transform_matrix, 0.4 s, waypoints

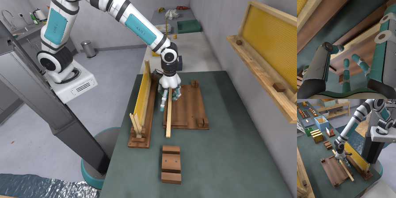R 409 -430 933, 0 0 -100, 62 -79 0, 33, tips 0 -24 147, 111 -36 131, 14 20 146, -15 20 146, -112 -37 129. Base. Camera 4 -782 1445, 42 58 -69, 72 -68 -13
matrix: 0.787 0.617 -0.004 0.409 0.617 -0.787 0.000 -0.430 -0.004 -0.002 -1.000 0.933; gripper: 0.033; thumb: 0.000 -0.024 0.147; index: 0.111 -0.036 0.131; middle: 0.014 0.020 0.146; ring: -0.015 0.020 0.146; little: -0.112 -0.037 0.129
base: 0.000 0.000 0.000

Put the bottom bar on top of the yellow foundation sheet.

matrix: 0.787 0.617 0.003 0.410 0.617 -0.787 0.002 -0.429 0.003 0.000 -1.000 0.901; gripper: 0.028; thumb: 0.000 -0.021 0.147; index: 0.113 -0.037 0.129; middle: 0.012 0.017 0.146; ring: -0.013 0.018 0.146
